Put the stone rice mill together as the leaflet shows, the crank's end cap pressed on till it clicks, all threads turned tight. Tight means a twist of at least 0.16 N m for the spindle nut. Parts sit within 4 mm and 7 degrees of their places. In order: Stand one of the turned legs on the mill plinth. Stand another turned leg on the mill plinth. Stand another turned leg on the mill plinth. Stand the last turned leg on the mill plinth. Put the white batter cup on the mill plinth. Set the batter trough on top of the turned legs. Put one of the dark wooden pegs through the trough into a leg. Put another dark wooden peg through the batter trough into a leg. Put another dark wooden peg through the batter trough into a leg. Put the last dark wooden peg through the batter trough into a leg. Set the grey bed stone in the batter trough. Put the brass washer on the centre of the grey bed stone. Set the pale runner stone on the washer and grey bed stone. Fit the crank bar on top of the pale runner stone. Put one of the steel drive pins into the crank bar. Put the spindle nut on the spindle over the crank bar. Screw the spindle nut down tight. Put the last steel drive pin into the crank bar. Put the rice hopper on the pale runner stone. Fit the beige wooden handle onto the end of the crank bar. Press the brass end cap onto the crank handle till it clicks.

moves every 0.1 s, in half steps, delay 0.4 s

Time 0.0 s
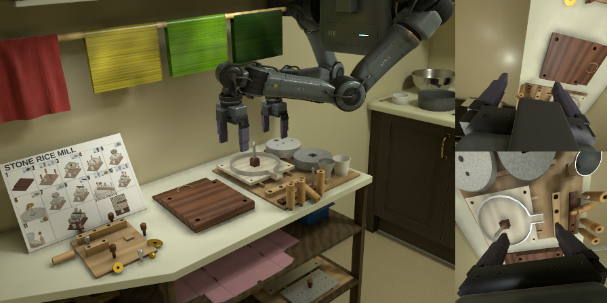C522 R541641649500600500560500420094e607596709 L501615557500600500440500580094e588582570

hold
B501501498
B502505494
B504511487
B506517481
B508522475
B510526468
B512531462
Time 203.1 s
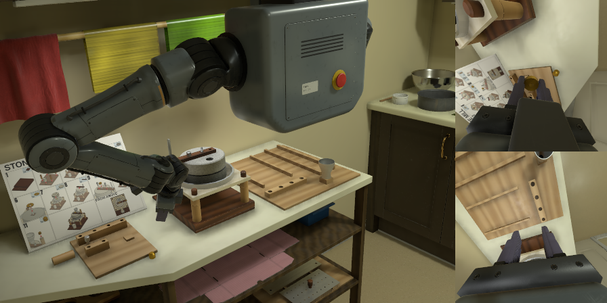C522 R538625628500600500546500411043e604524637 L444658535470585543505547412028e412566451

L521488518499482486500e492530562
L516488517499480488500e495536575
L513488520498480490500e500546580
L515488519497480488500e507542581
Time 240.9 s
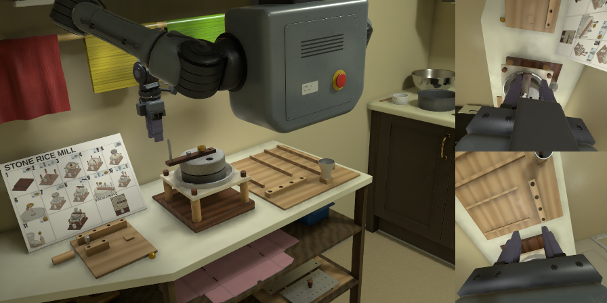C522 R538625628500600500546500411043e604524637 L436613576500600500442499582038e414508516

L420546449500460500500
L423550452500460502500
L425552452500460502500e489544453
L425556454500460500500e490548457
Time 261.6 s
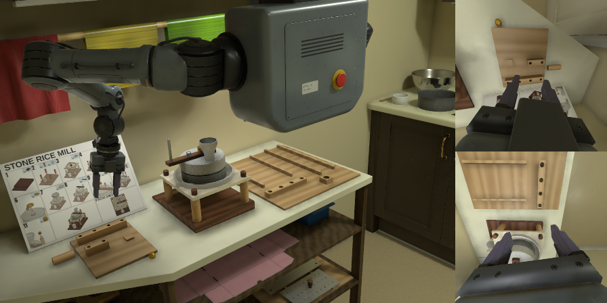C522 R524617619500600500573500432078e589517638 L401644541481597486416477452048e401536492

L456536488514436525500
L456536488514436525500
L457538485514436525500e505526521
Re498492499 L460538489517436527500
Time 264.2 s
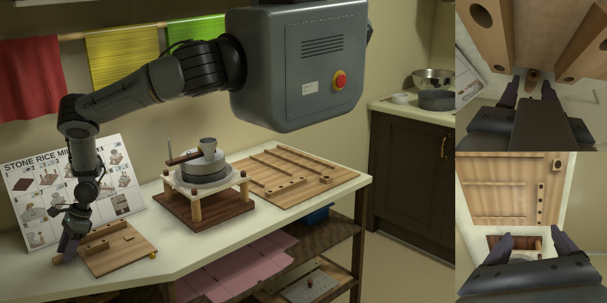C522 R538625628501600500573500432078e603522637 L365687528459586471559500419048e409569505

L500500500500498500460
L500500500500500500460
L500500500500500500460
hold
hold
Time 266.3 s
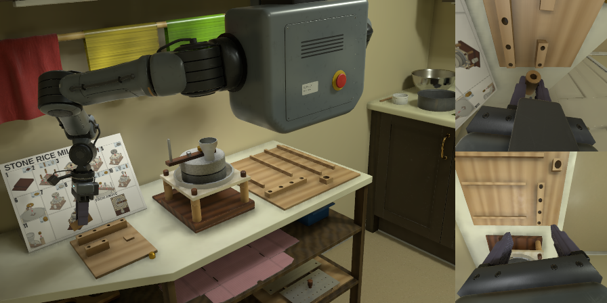C522 R538625628501600500573500432078e603522637 L383662539491597477549484414023e403552498

Re502502500 L575426546514508456500e502466510
L575422546517508457500e504466507
L574422550519508459500
L575428548519508459500
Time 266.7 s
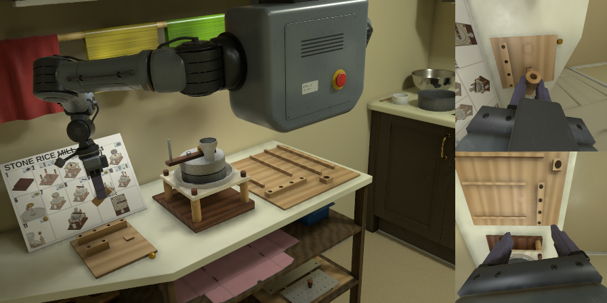C522 R538625628501600500573500432078e603522637 L399646549520597485536478409023e402543498

L575424548521506460500
L573422548521506460500
L573424548521506460500
L574428550524504461500
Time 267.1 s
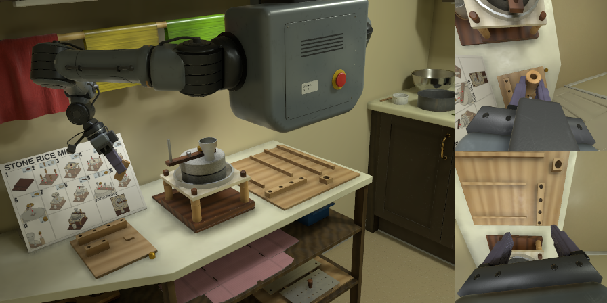C522 R538625628501600500573500432078e602522637 L415629560549587494523480405023e402536499

L574436550521502466500
L571450547516502474500
L556482538
L537508526503500495500
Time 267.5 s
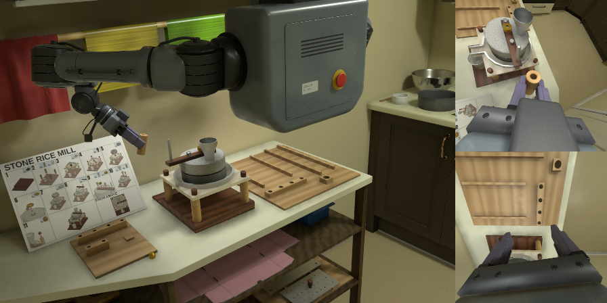C522 R538625628501600500573500432078e603522637 L432612571572569503513491401023e402537499

L518512514
hold
R500500500
hold
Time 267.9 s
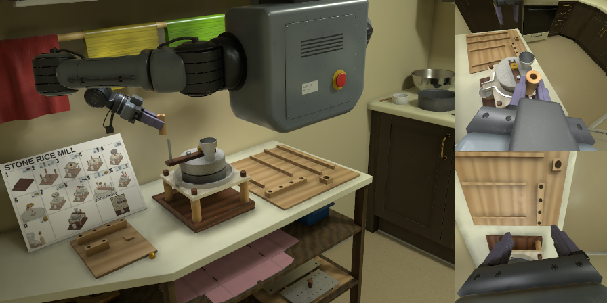C522 R538625628501600500573500432078e603522637 L447602580584554509510500401023e402542500

hold
hold
hold
L501512498498500499500
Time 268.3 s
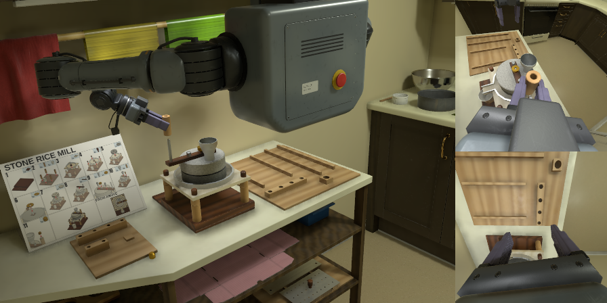C522 R538625628501600500573500432078e603522637 L449604582584553509511500401023e403544501

L501524498
L500530498498500499500
L500534500
L500546500
L500560500
L500564500500498500500
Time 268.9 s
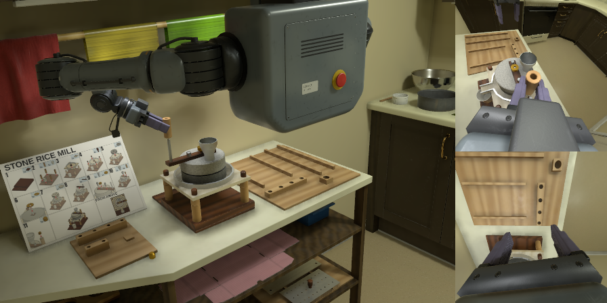C522 R539625628501600500573500432078e603522637 L449606582585553509511499401023e403545502

L500560500
L500546500
L500530500
L500514500
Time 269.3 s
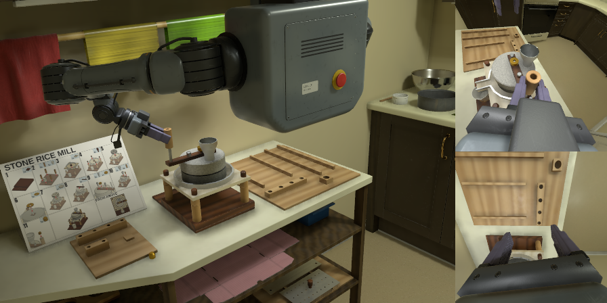C522 R538625628501600500573500432078e603522637 L449616582585552508510498401023e404549505

L500504500
hold
hold
L500504500500500502518
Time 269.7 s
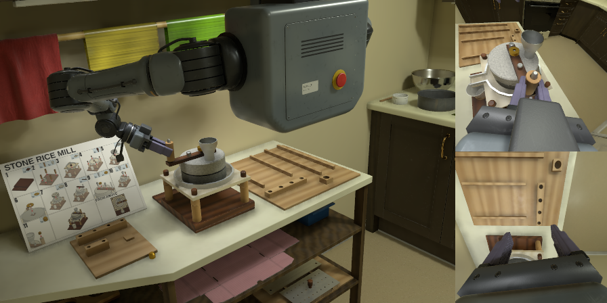C522 R539625628501600500573500432078e603522637 L449627582585552509511499401023e405554507

hold
hold
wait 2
L502500500
hold
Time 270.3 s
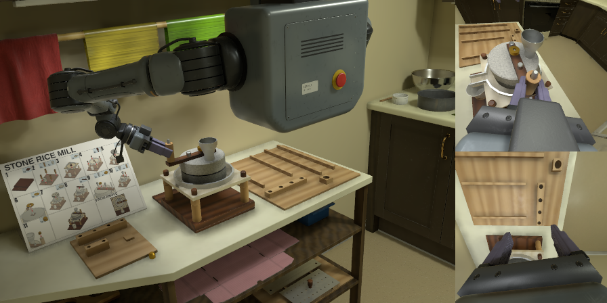C522 R538625628501600500573500432078e603522637 L449627582585552509511499401023e405554507

hold
hold
L500472500
L500444500
L498426500
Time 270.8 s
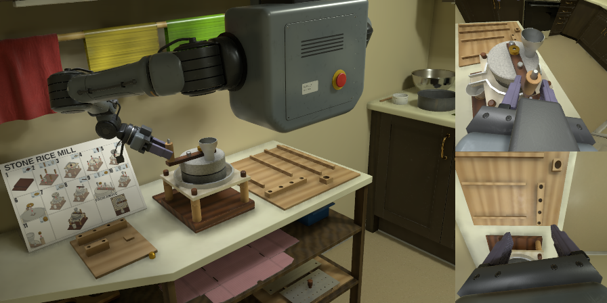C522 R539625628501600500573500432078e603522637 L449627582585552509511499401041e405554507

L499422496
L495436479503504505500
L492460457509508512500
L488500433516514523500e487470437
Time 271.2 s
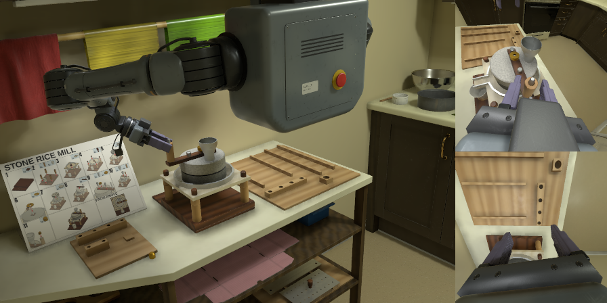C522 R538625628501600500573500432078e603522637 L449619582585553509511499401041e404552505

L484538415522520534500
L481560412523526538500
L481570412521528538500
L480574416519528539500
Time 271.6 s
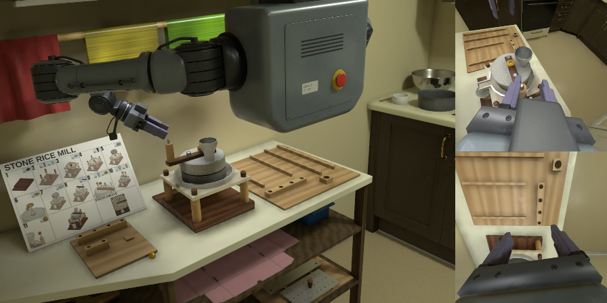C522 R538625628501600500573500432078e603522637 L448608575581558509507505400041e402545497

L481576418517530539500
L482580422516532539500
L483584428513534538500
L482588434511534538500
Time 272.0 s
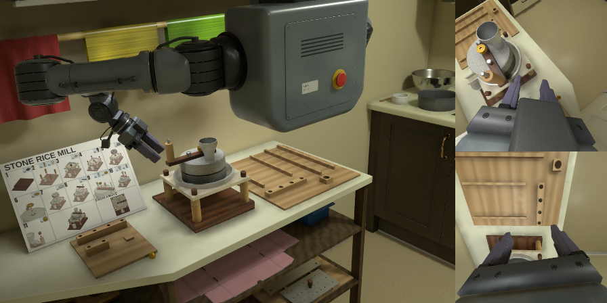C522 R539625628501600500573500432078e603522637 L444622556562578507484521404041e401542481

L482592443511534538500e503516487
L484598450507536537500e499518506
L484600459505536538500
L487602470502534534500
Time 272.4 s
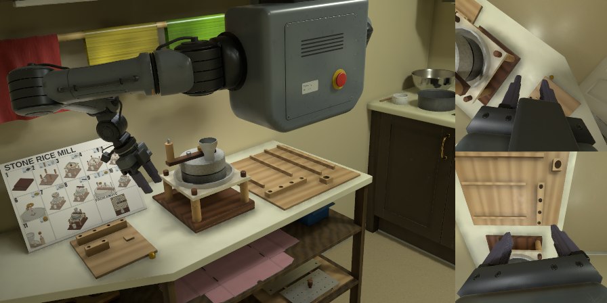C522 R539625628501600500573500432078e603522637 L440640539538592504454523414041e402544471

L489598478499528529500
L493580489500516518500
L499556494
L499530496500500502500
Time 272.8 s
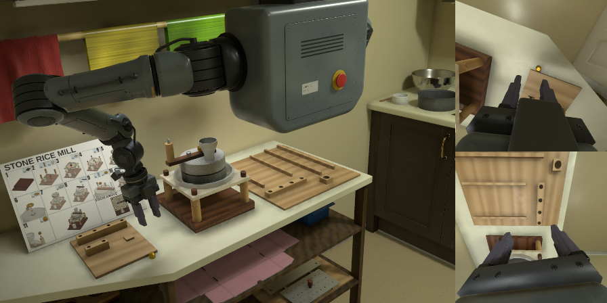C522 R539625628501600500573500432078e603522637 L436662528512599501427509432041e402549471

hold
hold
hold
hold
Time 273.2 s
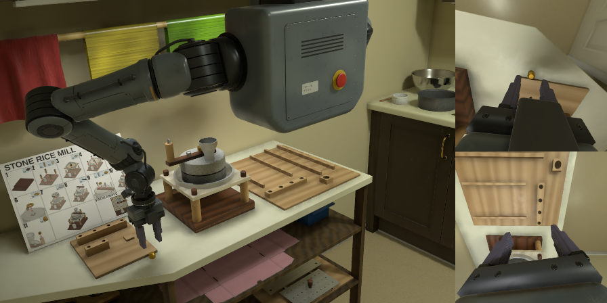C522 R539625628501600500573500432078e603522637 L435678526501600500420501440041e403558478

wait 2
L499516502
L499532502
L500540500e504516524
L500540500e504516526
L500532500e506518515
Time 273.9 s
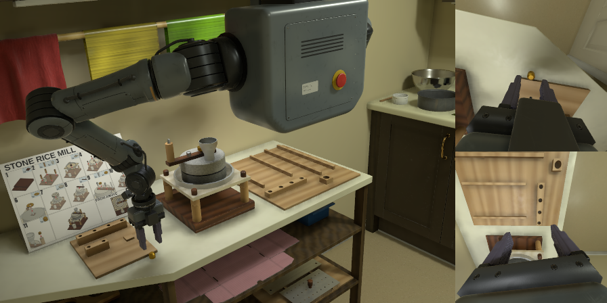C522 R539625628501600500573500432078e603522637 L435678526500600500420501440041e403559479

L501522498e505516505
L500512498
L500504500
hold
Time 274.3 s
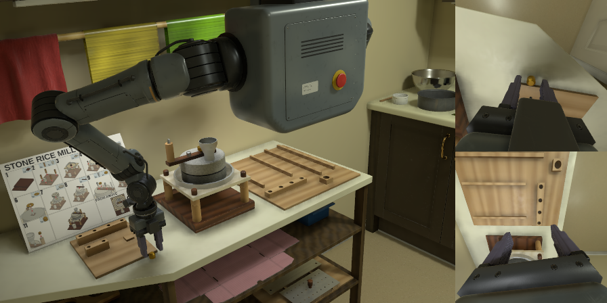C522 R539625628501600500573500432078e603522637 L435686526500600500420501440041e404562483

L498498500500500500460
hold
L500500500
hold
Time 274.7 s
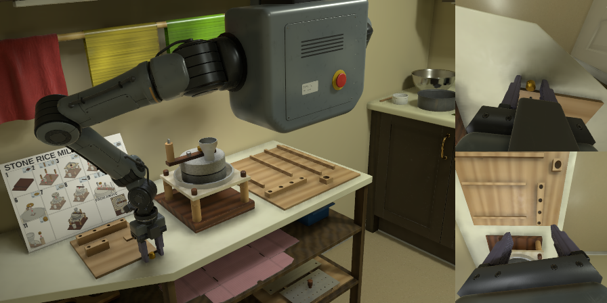C522 R539625628501600500573500432078e603522637 L435690526500600500420501440041e404564484

hold
hold
hold
hold
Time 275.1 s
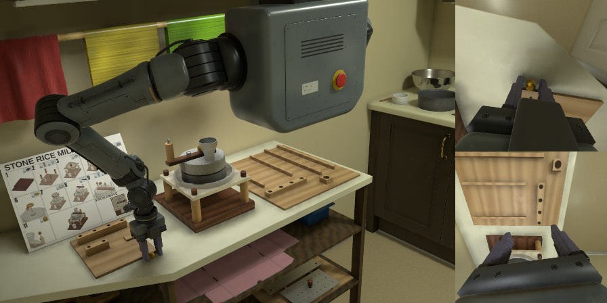C522 R539625628501600500573500432078e603522637 L435689526500600500420501440027e404564484

L500474502e500496482
L501446504500506500500e496484466
L500422508498522500500e491466480
L502406518498538500500e490456492
L507400529500548500500e490452502
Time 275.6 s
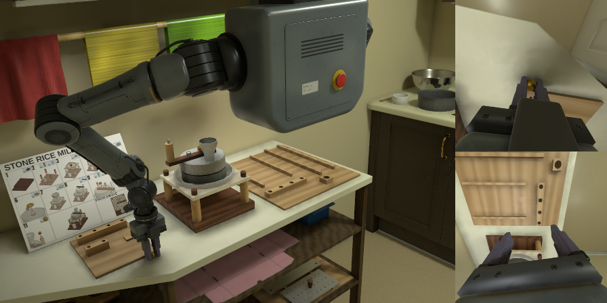C522 R539625628501600500573500432078e603522637 L435689526500600500420501440019e404564484

L509402537500554500500e491454514
L511406545498554500500e491454531
L512408551498554500500
L513410556500554500500
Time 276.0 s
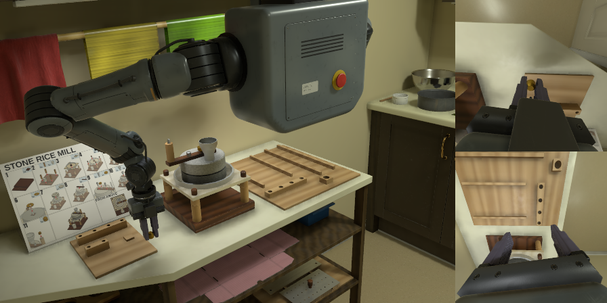C522 R538625628501600500573500432078e603522637 L435670529500600500409500458019e403558479

L514414558500554500500e501444557
L515418562498554500500
L514418567498554500500
L516420568500554498500e514444558
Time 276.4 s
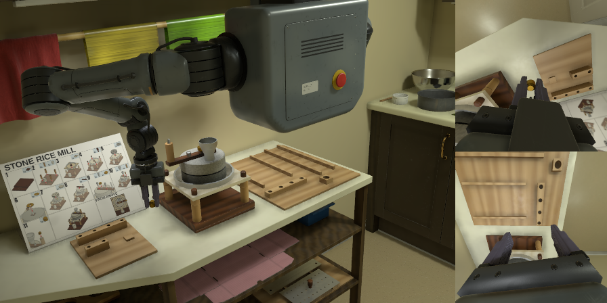C522 R539625628501600500573500432078e603522637 L438649539500600501400500498019e401547484

L517422570500554498500e521426561
L517424572500552500500e527424561
L518426574500552500500e530432557
L518434574500548500500e538432557
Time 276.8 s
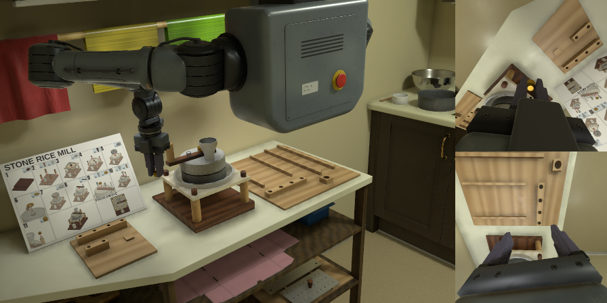C522 R539625628501600500573500432078e603522637 L441630554500600500408500539019e402536497

L515448572500540500500e540444554
L512478559500522500500e530476546
L510506543502506500500e517502535
L507514521
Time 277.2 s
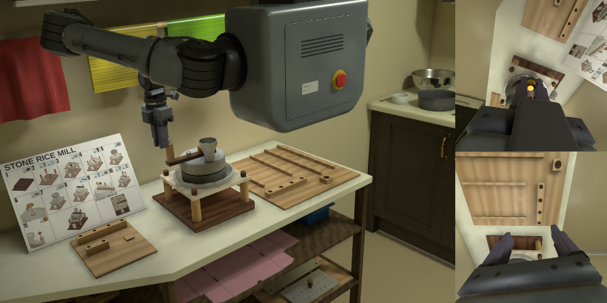C522 R538625628501600500573500432078e603522637 L445614570500600500431500573019e408520510

hold
hold
hold
hold
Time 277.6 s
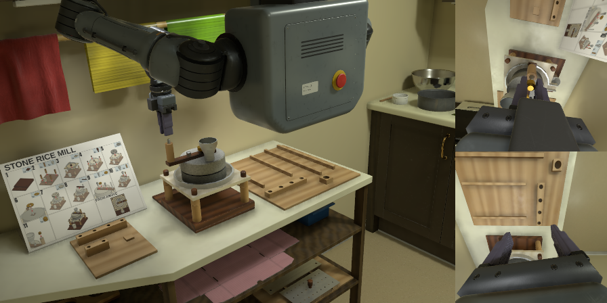C522 R539625628501600500573500432078e603522637 L448610581500600500442500582019e414513521

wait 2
L498508500
L496518499
L498522499
L500520500
L500518500
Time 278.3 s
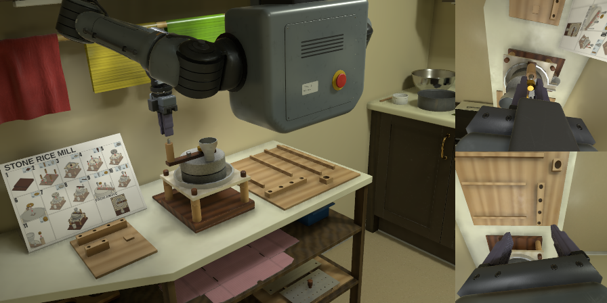C522 R539625628501600500573500432078e603522637 L448611581500600500442500582019e414514521

L500516500
hold
hold
hold
